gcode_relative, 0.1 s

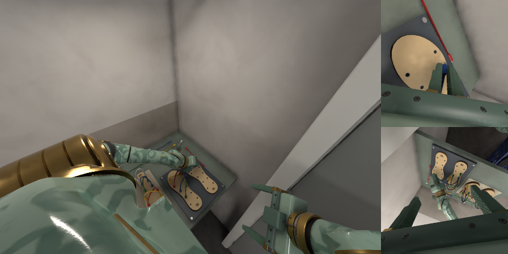R 310 37 306, 18 63 -76, -83 -32 -46, 100. L 426 359 50, 64 -13 -75, 50 -67 55, 11. Base. Head 46 39. Camera 90 62 708, 54 56 -63, 72 -70 0

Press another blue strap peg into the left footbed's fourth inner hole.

T2 G91 G1 X0.0 Y0.0 Z0.0 A0.0 B0.0 C0.0 S0.0
